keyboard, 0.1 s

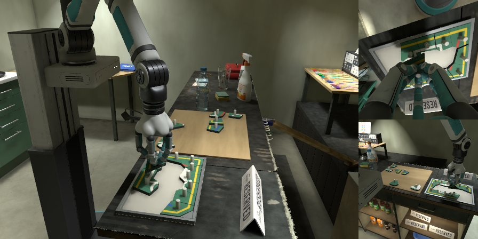R -68 408 695, 0 100 1, 98 0 17, 7, tips 0 -11 146, 11 -3 147, 7 10 146, -7 10 147, -11 -4 146. Base. Camera 505, 0 38 93, 100 0 0

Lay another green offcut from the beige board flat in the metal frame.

> a13 f4 s18 e3 x7
